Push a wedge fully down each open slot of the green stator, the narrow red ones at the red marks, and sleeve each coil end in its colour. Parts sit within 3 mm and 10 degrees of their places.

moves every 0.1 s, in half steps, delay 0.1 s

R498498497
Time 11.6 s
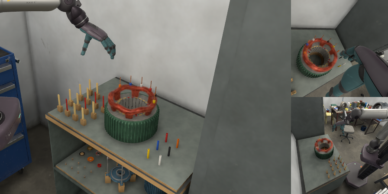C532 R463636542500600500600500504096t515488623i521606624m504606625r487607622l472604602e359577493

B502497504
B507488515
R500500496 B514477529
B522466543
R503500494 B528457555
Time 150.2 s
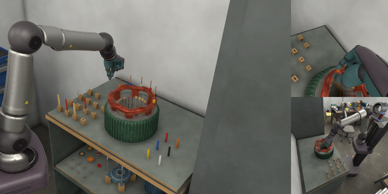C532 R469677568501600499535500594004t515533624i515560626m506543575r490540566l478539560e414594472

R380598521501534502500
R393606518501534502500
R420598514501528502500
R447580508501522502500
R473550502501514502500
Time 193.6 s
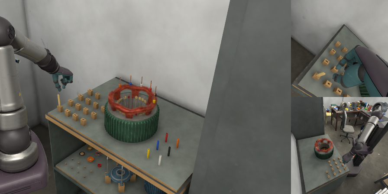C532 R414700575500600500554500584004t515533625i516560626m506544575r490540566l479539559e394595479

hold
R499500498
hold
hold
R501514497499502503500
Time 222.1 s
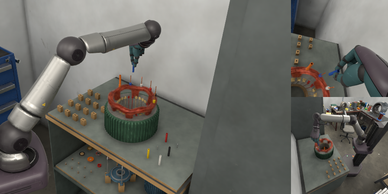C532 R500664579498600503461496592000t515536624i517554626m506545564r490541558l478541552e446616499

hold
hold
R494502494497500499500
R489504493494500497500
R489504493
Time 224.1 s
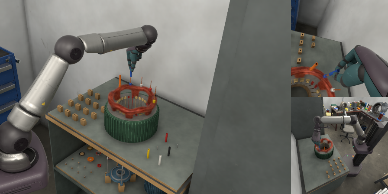C532 R498669578499600500461500592000t516536624i516555626m506545564r490542558l478541552e444614499

R501514497t501510497i502490497
R501528497t500513496i502487495r500501499
R499540498t501514496i503486495m500500499
R498542497l500501499
R498538497i502486495r499500499
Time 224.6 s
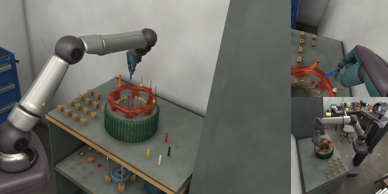C532 R498674579499600500461500592000t516537624i518554626m506545564r490543557l478541552e444615499

R500530496m500500499
R500520496
hold
hold
hold
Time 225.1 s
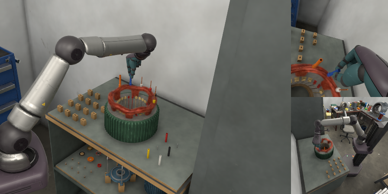C532 R498678579499600500461500592000t516536624i516554626m506545563r489543556l478542551e445615499

R499502498t501510497i502489496
R499500498t500503499i500496499
Rt500499500i500501500
R500498496t500497500i499503500
Rt500496500i499505500
R500492496t500492500i499511499m500499505r500500502l501498502
R498478497t500495500i499508499m500499504r500498506l500499503e494498506
R500462493t500499500m500499508r500499504l500499504e492496502
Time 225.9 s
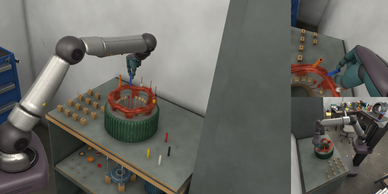C532 R498677578499600500461500592010t515528625i515564625m506544566r490542558l478541553e445615499

R510454469500506500500i500501500l500499503
R523456436500512500500i500499500m500501504r501498504l501498504
R540476396500518500500m500500502l501499504
R551500372502520499500m500500502r500499504l501499503
R557522359500522500500
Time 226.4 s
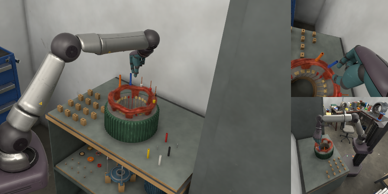C532 R502670567499600500468500595009t515530624i515564625m507543572r490539564l478539558e442611494

R557532354500524500500m500500502
R557540354499526498500l500500501e499484454
R555544355499526498500r500500501e503490461
R554550358499524498500
R555554360500524500500
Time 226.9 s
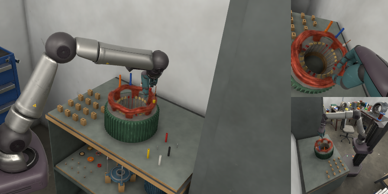C532 R516679532500600500488500599009t515530624i515564625m507543574r490540566l478539560e442605481

R555562362500524500500
R554568365500524500500
R550576370500524500500
R548584375499524498500e546524476
R545598386499524498500
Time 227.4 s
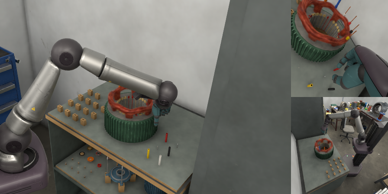C532 R527693506499600501505499600009t515530624i515564625m507543574r490540566l478539560e448607474

R538606402499524498500
R525598430500520500500
R514580460500514500500
R504548484499508498500
hold
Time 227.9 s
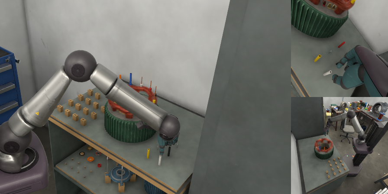C532 R534715489500600501520500598009t515530624i515564625m507543574r490540566l478539560e460615469

hold
R497498499500500500500
hold
R498500501
R494508506
R491520512498500501500
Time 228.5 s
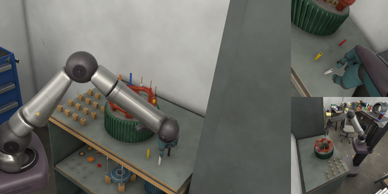C532 R534715489500600500520500598009t515530624i515564625m507543574r490540566l478539560e460615469

R490532510
R494538506t499505500i500496500
R498532501
R499522498t500505500i501496500
R499512498t500505500i500496500
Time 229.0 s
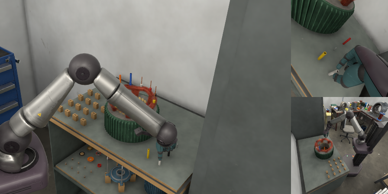C532 R533722491499600499520501598003t515534625i515561625m507543574r490540566l478539560e462617470

Rt500505500i500496500
Rt500505500i500496500
Rt500501499i500499499
Rt501505498i501495498m500500499r500501499l501500499
Rt501507497i501493497m500500497r500500497l501500497
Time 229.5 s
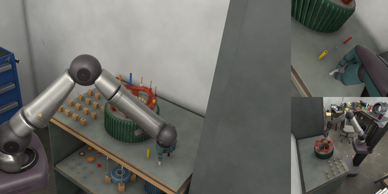C532 R533723490499600499520501598000t515537625i516558625m507543574r490540566l478539560e462618470

hold
Rm500500497r500500497
Rm500500497r500500497l501500497
R498498501m500500497
R497498502m500500497r500500497
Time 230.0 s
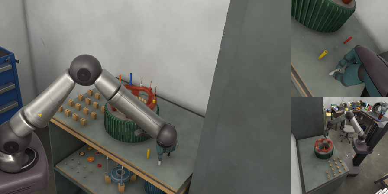C532 R533723490499600499520501598000t515538624i516557625m507544570r490540562l479539556e462618470

Rm500500497r500501497l500501498
hold
Rm500500497
Rm500501498r500501499l500501499
hold
R499486498
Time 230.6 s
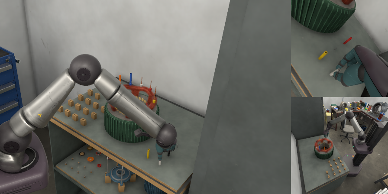C532 R533723491500600499520501598000t515538624i516557625m507544565r490541558l479540553e462617470

R499462498r499501499e486488508
R498428501
R497398506502500499500
R495372519
R490356536
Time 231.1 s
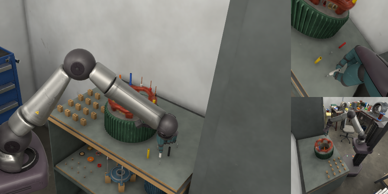C532 R533710492500600500520500598000t515538624i516557625m507545565r490542558l478541553e458613471

R486352556
R480358578503500501500
R475372597e446472526
R471386614e451480531
R469402626e459486533
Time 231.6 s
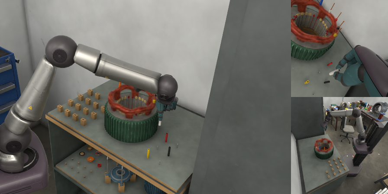C532 R530680507500600501520499598000t515538624i516557625m507545565r490542558l478541553e444605473

R466416637502500499500e466492533
R465432643
R463444648
R462458651502500499500
R461468656
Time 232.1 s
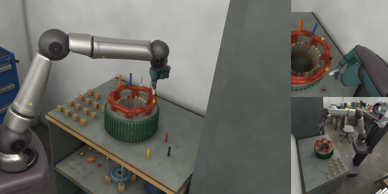C532 R522664538500600502520498598000t515538624i516557625m507545565r490542558l478541553e437603481

R461482656503500498500
R461496656
R465512636504500500500e504530563
R473524601
R483526558
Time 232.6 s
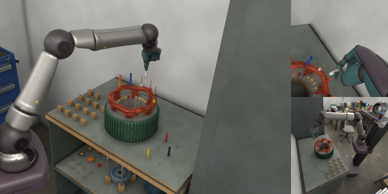C532 R514663574500600503520497598000t515538624i516557625m507545565r490542558l478541553e437609496

R492516523
hold
hold
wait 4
R501498495
hold
